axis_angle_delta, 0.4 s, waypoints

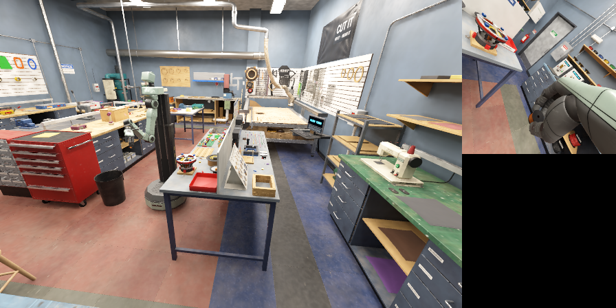R 571 3 1069, 31 0 -95, 73 64 24, 22, tips 20 35 148, 31 76 150, 8 76 149, -14 51 68. Base. Camera 2149 1197 1710, -92 -11 -38, -13 99 3

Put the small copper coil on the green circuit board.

position: -2.5 7.2 -0.9; rotation: -0.08 0.16 0.98 7.5; gripper: 0.7; thumb: 0.0 1.8 -0.5; index: -0.2 -1.1 -0.3; middle: 0.0 -0.8 -0.3
base: 0.0 0.0 0.0
